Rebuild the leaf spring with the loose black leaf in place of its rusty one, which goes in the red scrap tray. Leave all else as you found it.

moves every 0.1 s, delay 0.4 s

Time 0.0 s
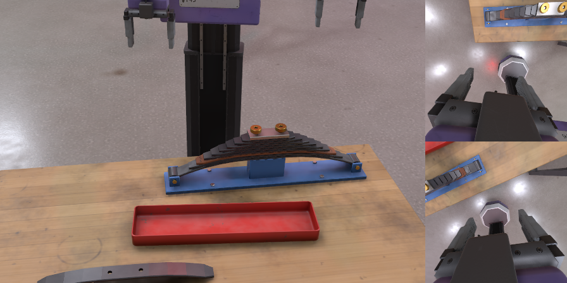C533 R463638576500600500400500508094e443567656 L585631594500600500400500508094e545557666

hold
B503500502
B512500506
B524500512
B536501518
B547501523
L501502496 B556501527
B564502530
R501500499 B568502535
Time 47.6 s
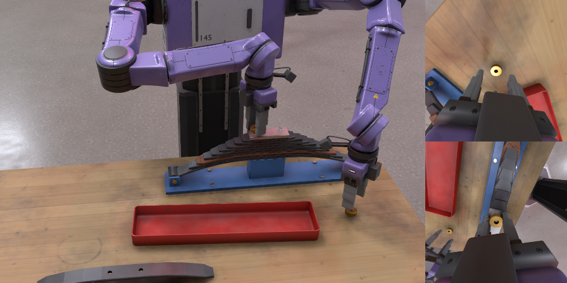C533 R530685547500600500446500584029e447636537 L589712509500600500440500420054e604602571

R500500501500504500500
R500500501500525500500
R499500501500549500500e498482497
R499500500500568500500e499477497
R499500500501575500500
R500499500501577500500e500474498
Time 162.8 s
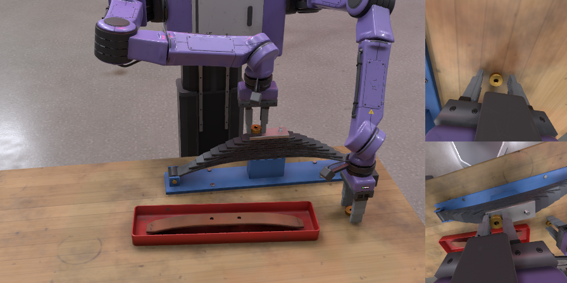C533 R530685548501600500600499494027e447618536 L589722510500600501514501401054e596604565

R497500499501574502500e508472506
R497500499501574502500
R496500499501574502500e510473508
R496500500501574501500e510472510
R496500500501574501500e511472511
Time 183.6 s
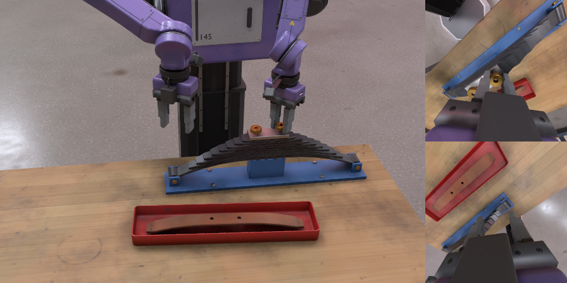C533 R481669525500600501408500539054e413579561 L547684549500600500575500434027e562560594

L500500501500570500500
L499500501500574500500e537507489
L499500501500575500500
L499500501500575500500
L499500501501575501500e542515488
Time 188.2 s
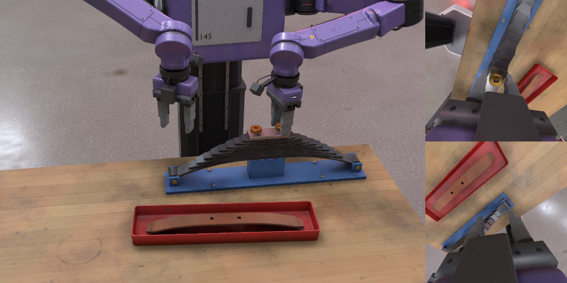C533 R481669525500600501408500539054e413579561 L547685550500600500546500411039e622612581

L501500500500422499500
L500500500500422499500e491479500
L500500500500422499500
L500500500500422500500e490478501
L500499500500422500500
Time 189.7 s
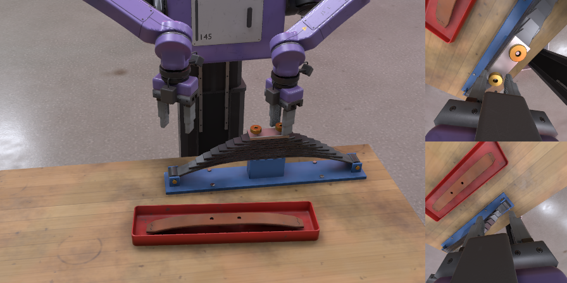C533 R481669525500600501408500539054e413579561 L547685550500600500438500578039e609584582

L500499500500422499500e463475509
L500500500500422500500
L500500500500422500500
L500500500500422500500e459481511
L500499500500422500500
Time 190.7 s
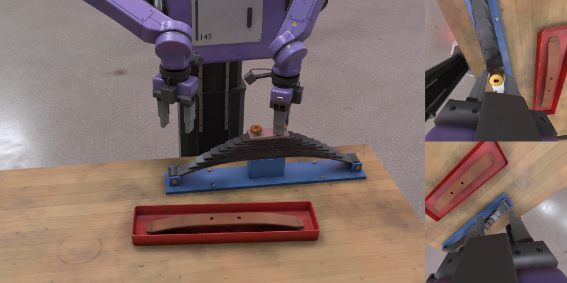C533 R481669525500600501408500539054e413579561 L547685550500600501478501402039e579563589

hold
hold
hold
hold
L500500500500500500461
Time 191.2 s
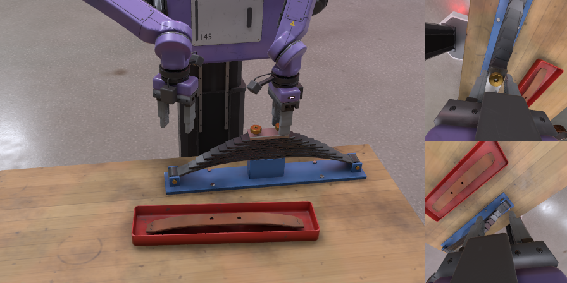C533 R481669525500600501408500539054e413579561 L547685549500600501526501403039e570561591

hold
hold
hold
L500500501500513500500
L500500501500536501500
L500500501500557501500e532508492
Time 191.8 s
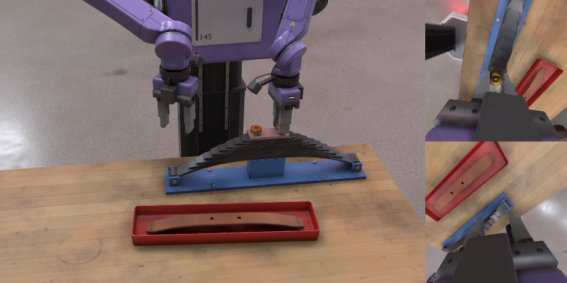C533 R481669525500600501408500539054e413579561 L547685549501600501525500403027e570561591

L500500501500570501500
L500500501500574501500e543515488
L500500501501575501500
L500500501501575501500e545522488
L500500501501574501500
L500500501501574501500e543527490
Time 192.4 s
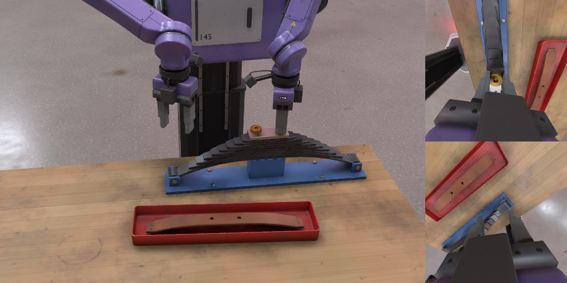C533 R481669525500600501408500539054e413579561 L547685549501600500475500403027e577562589

L500500502501574500500
L500500502501575500500e537530492
L500500502501575500500
L500501502501574500500e531532493
L501501502501574500500
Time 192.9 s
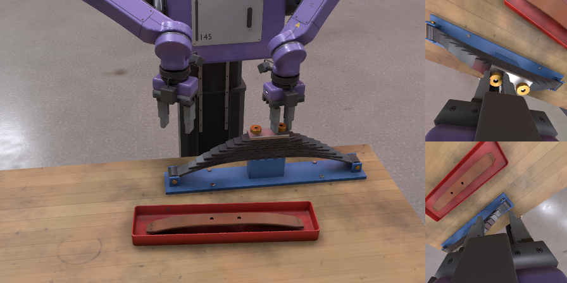C533 R481669525500600501408500539054e413579561 L547685549500600500403500475027e594570585

L501501501501574500500e525530495
L501501501501574500500
L501501501501574500500e518528496
L501501501501574500500
L501501501501574500500e515527497
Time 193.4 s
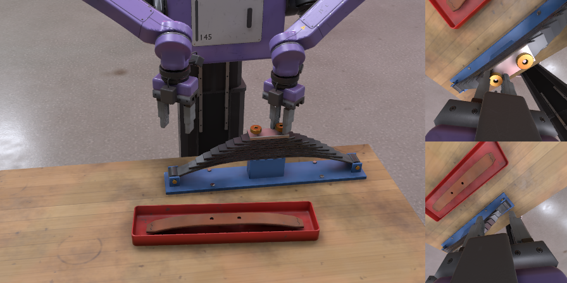C533 R481669525500600501408500539054e413579561 L546685549500600500432500573027e607582583

L501501501501575500500
L501501501501575500500e512526498
L501501501501574500500
L501501501501574500500e510524499
L501501501500574500500
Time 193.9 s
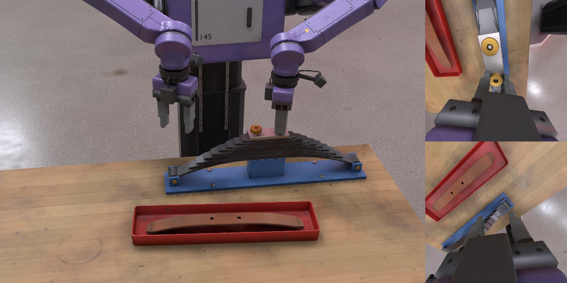C533 R481669525500600501408500539054e413579561 L546685549500600500530500595027e615593581

L501501501500574500500e508521500
L501501501500574500500e505521499
L500501501500574500500
L500501501500575500500e504521499
L500501501500575500500
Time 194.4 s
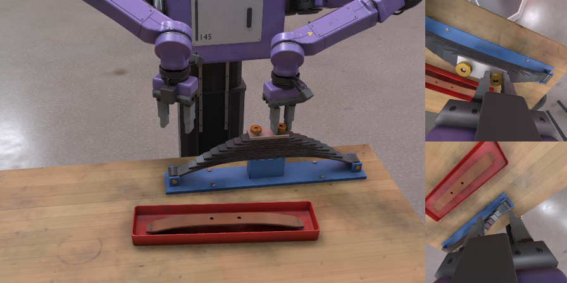C533 R481669525500600501408500539054e413579561 L547685549500600500598500519027e620603581

L500501501500574500500e504521500
L500501501500561500500
L500501501500539500500
hold
hold
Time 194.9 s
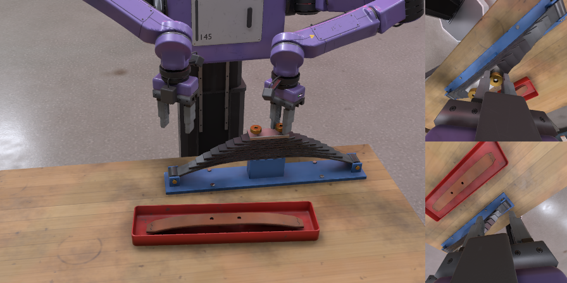C533 R481669525500600501408500539054e413579561 L547685549500600500564500423027e622611581

hold
hold
L500501501500499500512
hold
hold
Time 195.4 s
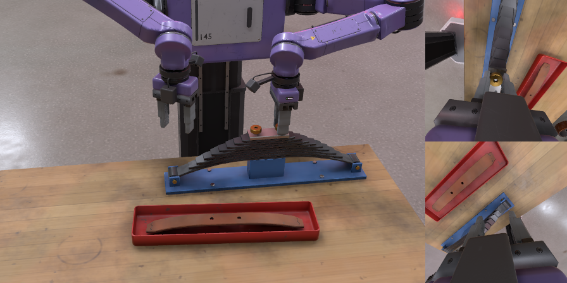C533 R481669525500600501408500539054e413579561 L547685549500600500514500401027e623615581

L500499500500500500500
L500499500500487500500
L500499500500463500500e497493499
L500500501500440500500
L499500501500427500500
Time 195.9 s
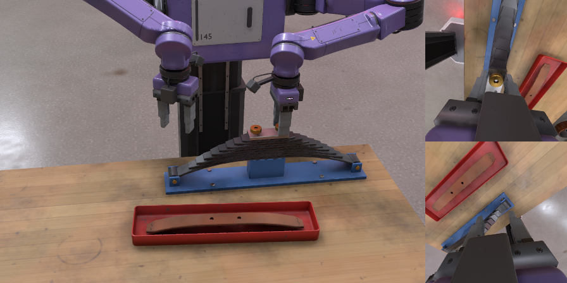C533 R481669525500600501408500539054e413579561 L547685550500600500515500401039e623615581

L500499500500423500500e493479499
L500499500500422499500
L500499500500421499500e495481500
L500500500500421500500
L500500500500422500500
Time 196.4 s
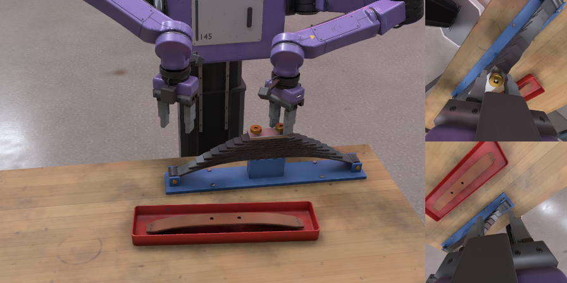C533 R481669525500600501408500539054e413579561 L547685550500600500571500430039e622611581

L500500500500422500500e490478500
L500499500500422499500
L500499500500422499500e490478501
L500499500500422499500
L500500500500422500500e487477502
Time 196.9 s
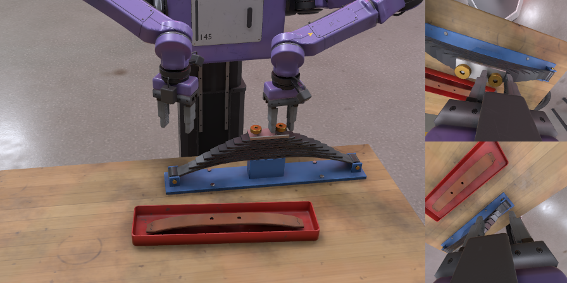C533 R481669525500600501408500539054e413579561 L547685550500600500594500534039e619602581

L500500500500422500500
L500500500500422500500e483475502
L500500500500422500500
L500500500500422499500e478473503
L500500500500422499500
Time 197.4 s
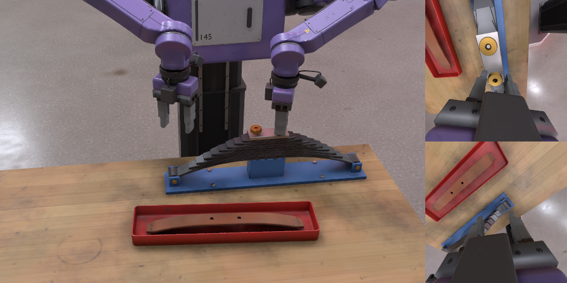C533 R481669525500600501408500539054e413579561 L547685550500600501511499599039e614592581

L500499500500422499500e473473505
L500499500499422500500
L500499500499422500500e468473507
L500500500500422500500
L500500500500422500500e462476509
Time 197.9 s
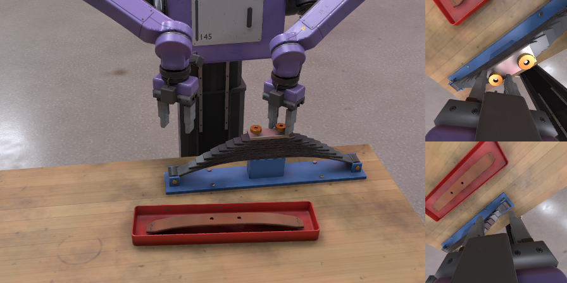C533 R481669525500600501408500539054e413579561 L547685550500600501415500553039e606581582

L500500500500422500500
L500500500500422500500e459480511
L500499500500422500500
L500499500500422500500e460485510
L500499500500436499500
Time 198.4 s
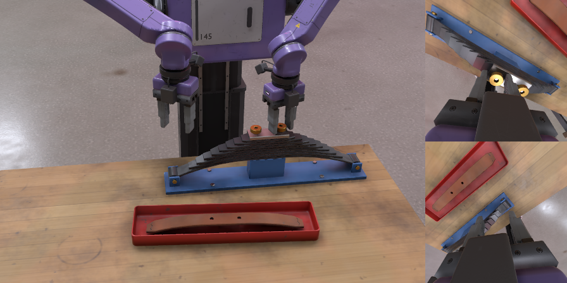C533 R481669525500600501408500539054e413579561 L547685550500600500416500446039e592569585

L500500500500459500500
hold
hold
hold
hold
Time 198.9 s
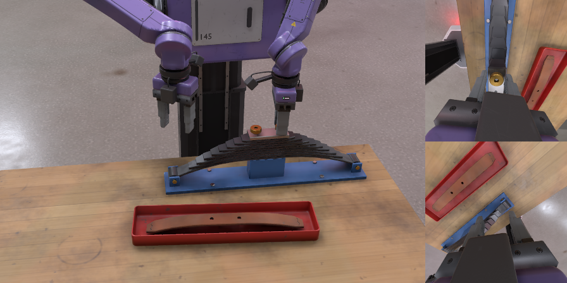C533 R481669525500600501408500539054e413579561 L547685550500600501506501400039e575562590

hold
hold
L500500500500500500461
hold
hold
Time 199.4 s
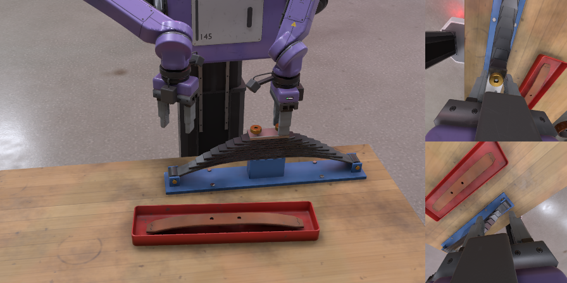C533 R481669525500600501408500539054e413579561 L547685550500600501515501401039e573561590

hold
L500500501500513500500
L500500501500536500500e519505495
L500500501500557500500
L500500501500570500500e539514490
L500500501500574500500
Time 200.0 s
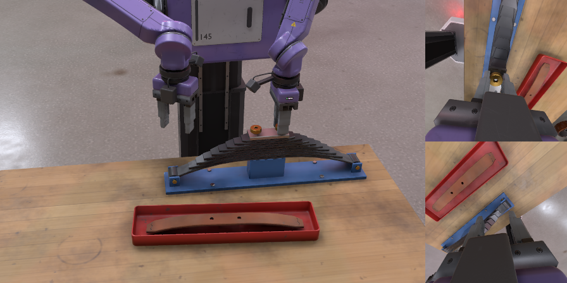C533 R481669525500600501408500539054e413579561 L547685549500600500515500401027e573561590

L500500502500575500500e544520489
L500500502500574500500
L500500502500574500500e542526490
L500500502501574500500
L500500502501575500500
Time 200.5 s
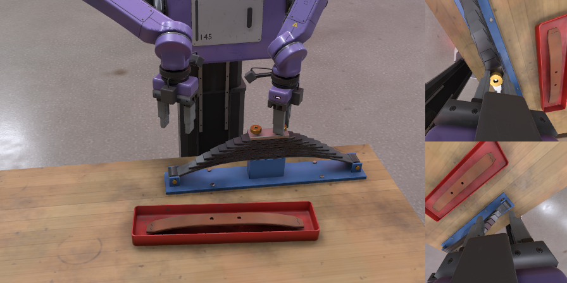C533 R481669525500600501408500539054e413579561 L547685549500600500446500416027e583565588

L500500502501575500500e533529493
L500500502501575500500
L500500502501574500500e529531494
L500500502501574500500
L500500502501574500500e523529496
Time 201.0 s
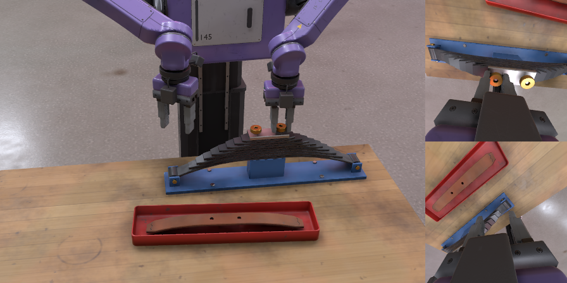C533 R481669525500600501408500539054e413579561 L547685549500600500400500506027e599574584

L501500502501575500500
L501500502501575500500e517528497
L501500502501575500500
L501500501501574500500e514526498
L501500501501574500500
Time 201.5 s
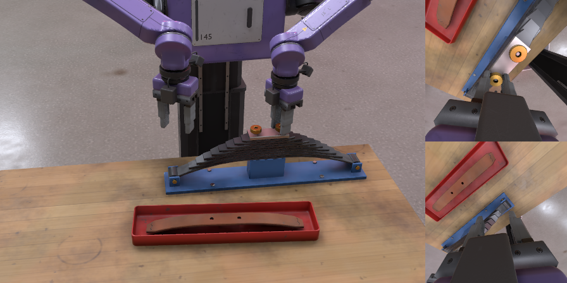C533 R481669525500600501408500539054e413579561 L546685549500600500456500590027e610586582

L501500501501574500500e510525498
L501500501501575500500
L501500501500575500500e508523499
L500500501500574500500
L500500501500574500500e506522499
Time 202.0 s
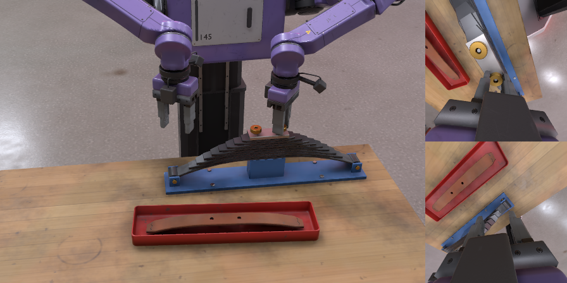C533 R481669525500600501408500539054e413579561 L546685549500600500557500582027e617596581

L500500501500574500500
L500500501500561500500
L500500501500539500500
hold
hold
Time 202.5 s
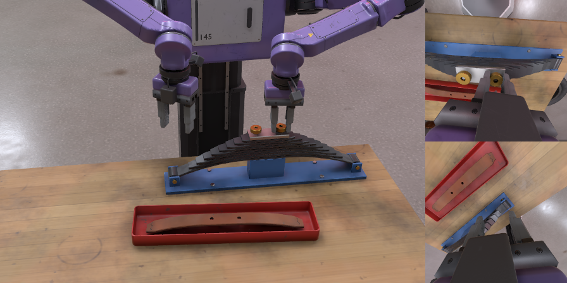C533 R481669525500600501408500539054e413579561 L547685549500600500599500490027e620605581

hold
hold
L500500501500501500527
hold
hold
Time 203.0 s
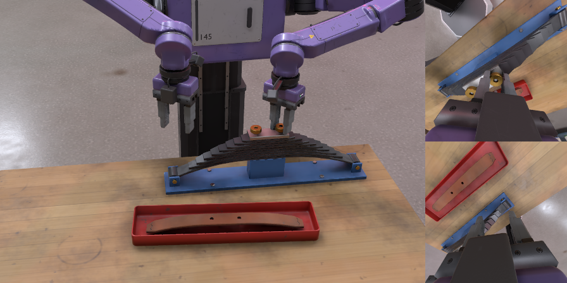C533 R481669525500600501408500539054e413579561 L547685549500600500580500440027e621609581

L500500500500501500500
L500497500e500502500
L500492500e500499501
L502480500500499500500e501493504
L504467499500497500500e502483508
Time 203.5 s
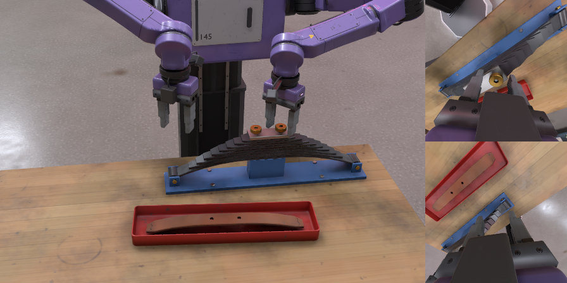C533 R481669525500600501408500539054e413579561 L547685550500600500579500439054e621609581

L512458495500492500500e508480515
L525458490500484500500
L539463485500475500500
L550468481500467500500
L555473480500464500500
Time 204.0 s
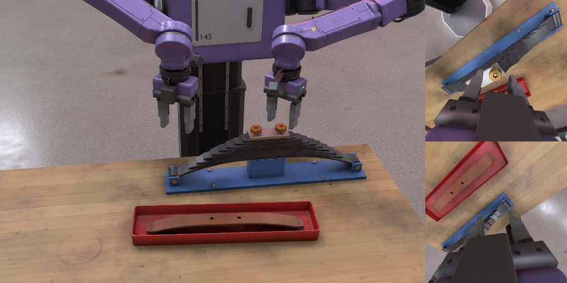C533 R481669525500600501408500539054e413579561 L547678549500600500580500440054e622607582

L554476480501464499500
L547484482501469499500
L537495486500476499500e509503515
L525507490500484499500e507508508
L514514495500491499500
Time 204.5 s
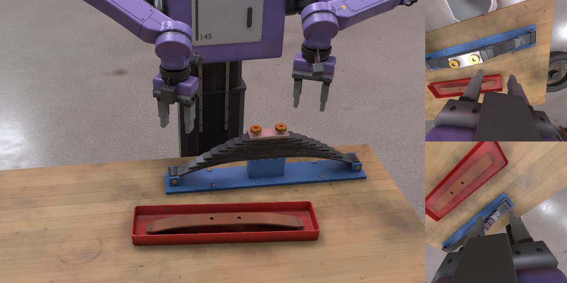C533 R481669525500600501408500539054e413579561 L565664543499600500597501476054e629600594

L506514498
L501509500
hold
hold
L500500500
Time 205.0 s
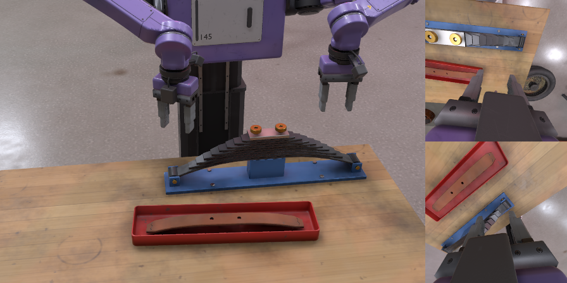C533 R481669525500600501408500539054e413579561 L577664538500600500600500504054e633601600

hold
hold
hold
hold
hold
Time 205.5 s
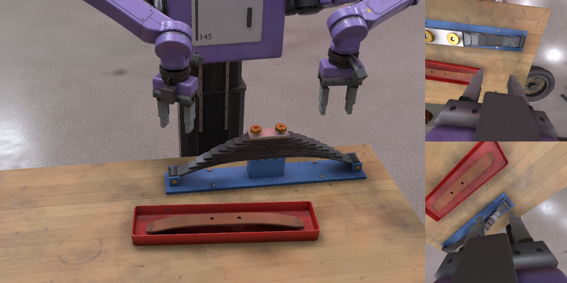C533 R481669525500600501408500539054e413579561 L577665538500600500600500504054e633602600

hold
hold
hold
hold
hold
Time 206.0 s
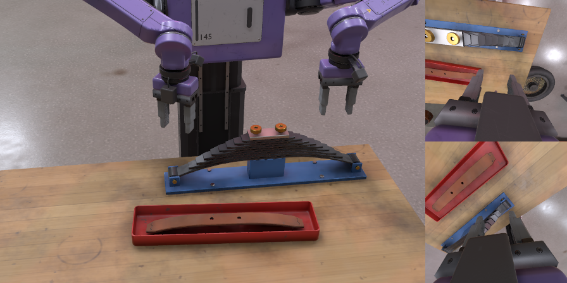C533 R481669525500600501408500539054e413579561 L577665538500600500600500504054e633602600

done
